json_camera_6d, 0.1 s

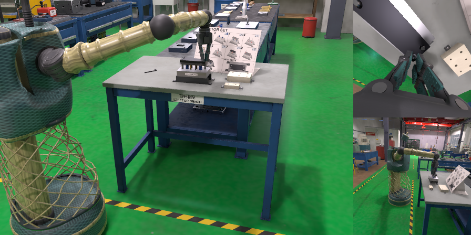R 166 -352 2033, 4 93 37, 99 -9 14, 12. Base. Camera 706, -3 -90 -42
{"arm": {"position": [0.166, -0.352, 2.033], "rotation": [-0.162, -0.361, 0.918, 0.986, -0.093, 0.138], "gripper": 0.012}, "base": [0.000, 0.000, 0.000]}

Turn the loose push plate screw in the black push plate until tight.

{"arm": {"position": [0.159, -0.353, 2.034], "rotation": [0.282, -0.356, 0.891, 0.960, 0.095, -0.265], "gripper": 0.000}, "base": [0.000, 0.000, 0.000]}
